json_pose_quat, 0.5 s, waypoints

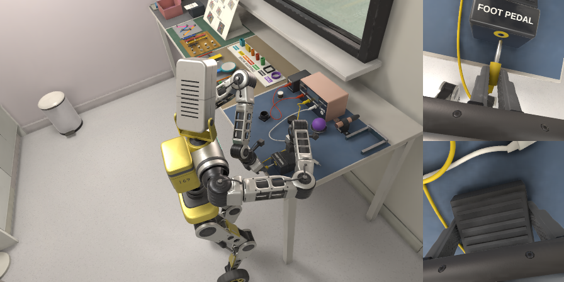R 441 -24 18, -10 -1 -99, 12 -99 0, 91. L 281 -44 57, 48 5 -87, 12 -99 0, 14. Base. Camera 15 -810 1153, 6 68 -73, 95 -27 -18
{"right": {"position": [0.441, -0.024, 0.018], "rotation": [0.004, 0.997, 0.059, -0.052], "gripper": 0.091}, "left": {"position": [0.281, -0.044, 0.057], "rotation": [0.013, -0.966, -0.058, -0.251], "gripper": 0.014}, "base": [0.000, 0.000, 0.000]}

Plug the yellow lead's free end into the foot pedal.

{"right": {"rotation": [0.003, 0.997, 0.059, -0.052], "gripper": 0.081}, "left": {"position": [0.291, -0.042, 0.058], "gripper": 0.000}}
